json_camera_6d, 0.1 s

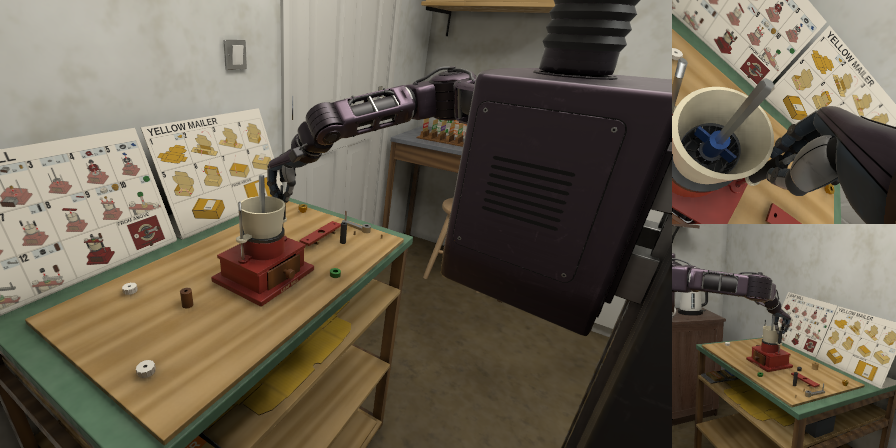R -120 -62 883, -8 88 46, -82 -32 48, 8, tips 12 28 104, 20 48 105, 5 49 105, -8 34 50, -18 35 43. Base. Camera 523, 5 -90 -43
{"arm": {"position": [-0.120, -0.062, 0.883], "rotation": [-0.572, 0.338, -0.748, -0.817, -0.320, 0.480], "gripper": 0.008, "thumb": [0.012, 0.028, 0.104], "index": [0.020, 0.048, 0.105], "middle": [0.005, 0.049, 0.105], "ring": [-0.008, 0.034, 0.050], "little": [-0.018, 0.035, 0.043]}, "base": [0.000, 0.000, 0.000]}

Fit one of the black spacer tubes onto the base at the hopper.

{"arm": {"position": [-0.120, -0.062, 0.883], "rotation": [-0.572, 0.338, -0.748, -0.817, -0.320, 0.480], "gripper": 0.008, "thumb": [0.012, 0.026, 0.104], "index": [0.020, 0.048, 0.105], "middle": [0.005, 0.050, 0.105], "ring": [-0.008, 0.034, 0.050], "little": [-0.018, 0.034, 0.044]}, "base": [0.000, 0.000, 0.000]}
